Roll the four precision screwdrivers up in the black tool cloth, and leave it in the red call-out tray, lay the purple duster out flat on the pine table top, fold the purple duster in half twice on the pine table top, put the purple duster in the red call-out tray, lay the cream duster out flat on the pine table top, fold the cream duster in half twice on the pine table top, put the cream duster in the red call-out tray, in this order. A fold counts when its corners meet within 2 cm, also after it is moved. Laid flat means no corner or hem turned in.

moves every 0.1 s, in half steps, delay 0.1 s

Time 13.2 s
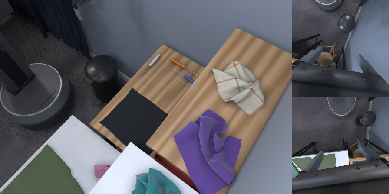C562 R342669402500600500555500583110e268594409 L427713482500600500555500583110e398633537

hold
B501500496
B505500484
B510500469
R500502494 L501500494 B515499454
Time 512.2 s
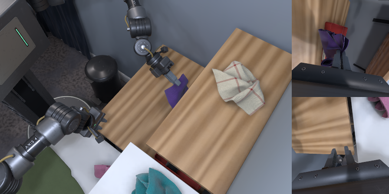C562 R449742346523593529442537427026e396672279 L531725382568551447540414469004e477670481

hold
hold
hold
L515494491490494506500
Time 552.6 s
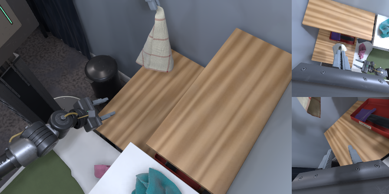C562 R462713353562554557550529418053e376666268 L505626384537588472438501421003e453573459

R511500507496478474500 L480554505506500510500
R511500507498480475500 L482552508508500510500
R511500507498480475505 L480550507508500510500
R511498505496480476500 L480552505508500508500
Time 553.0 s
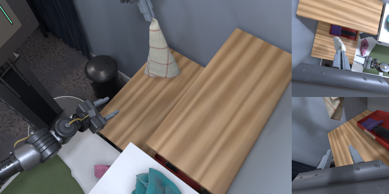C562 R464713354562545564564518425058e375669268 L501635385532592476438501421003e456576459

R511500505496478476500 L481552503506500508500
R511500507496478474500 L480552505506500510500
R511502507498480477500 L482548506506500510500
R507500506498488485500 L488532505
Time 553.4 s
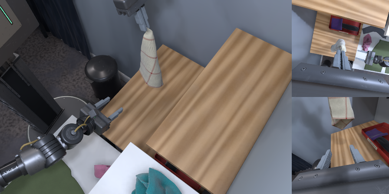C562 R467713355558535573578502437058e376672270 L497647386525595481438500421003e460581458

R504498501500496494503
hold
hold
R498500500
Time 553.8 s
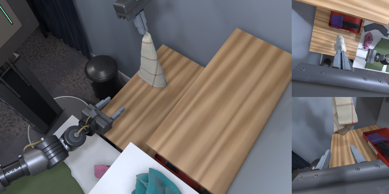C562 R467712356558534574579500439061e376672270 L496649386525595481438500421003e460581458

hold
hold
hold
hold
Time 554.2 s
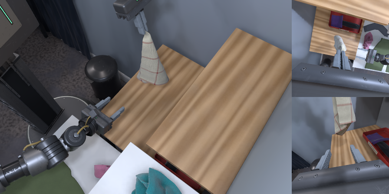C562 R467713355558534574579500439061e376672270 L497649386525595481438500421003e460581458

hold
hold
hold
hold
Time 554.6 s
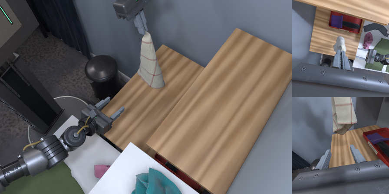C562 R467712355558534574579500439061e376672270 L496649386525595481438500421003e460581458

hold
hold
hold
hold
